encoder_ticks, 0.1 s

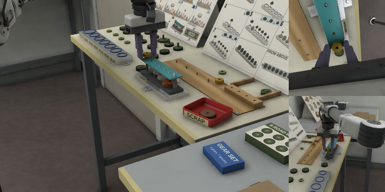R joints -76 96 86 115 82 91 35, 661 135 78, 0 0 -100, -96 -27 0, 34. Torso joints 567. Camera 479 -1053 508, 13 89 -43, 98 -17 -6
1185,3143,3022,3359,2986,3085,2441,34,567

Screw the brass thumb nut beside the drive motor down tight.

1183,3160,3033,3359,2976,3068,2130,34,567
